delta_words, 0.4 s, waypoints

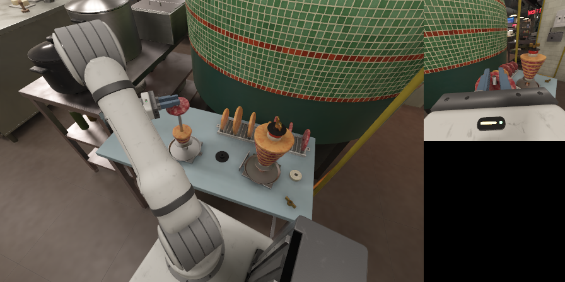R -138 488 606, 94 2 33, 33 -1 -94, 19. Base. Head -61 50. Camera 1587, 0 77 64, 100 0 0

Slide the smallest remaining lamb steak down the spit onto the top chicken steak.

R right 2 down 40 away 1 tipaway 0 B500500500 E500500
